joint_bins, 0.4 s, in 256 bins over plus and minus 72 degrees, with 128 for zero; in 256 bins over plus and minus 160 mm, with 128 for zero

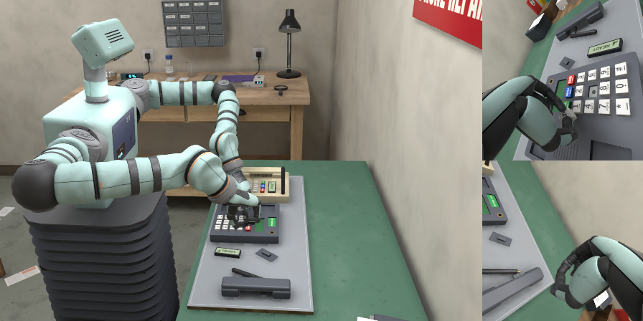R joints 74 99 -65 108 116 -57 19, 495 -360 213, 0 0 -100, 91 42 0, 0, tips 15 33 90, 16 42 91, 6 37 57. L joints 89 37 -88 107 68 -58 73, 450 -45 68, -1 0 -100, -69 73 1, 5, tips 14 -26 90, 15 -49 91, 5 -37 53. Torso joints 258. Base. Camera 578 -1141 756, -10 90 -43, 99 10 -3

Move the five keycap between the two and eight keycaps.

128 128 128 128 128 128 128 0 128 128 128 128 128 128 128 128 128 133 107 127 125 135 77 208 0 128 128 128 128 128 128 128 128 128 128 128 128 128
